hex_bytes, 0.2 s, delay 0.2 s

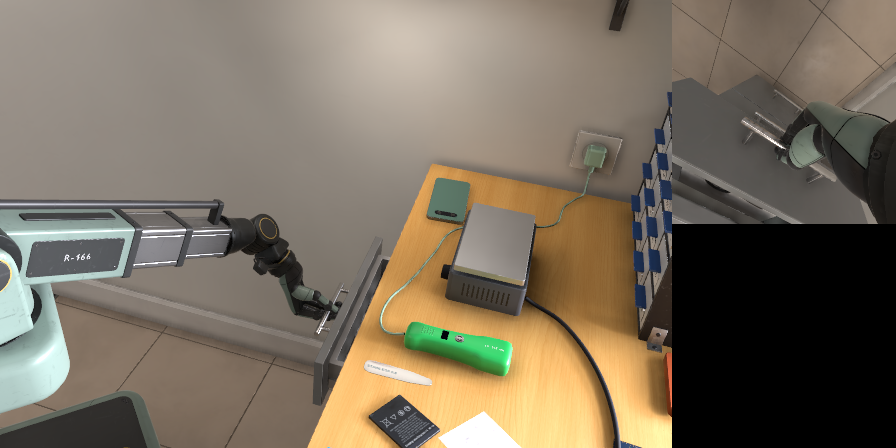R 42 993 1080, 94 17 -31, -17 98 5, 0, tips 15 43 123, 21 50 125, 5 46 123, -12 46 121. Camera 1017, 3 58 82, 100 -5 0

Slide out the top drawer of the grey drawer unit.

7FC86A5CD800800800FF9800800800800800800800800800800800800
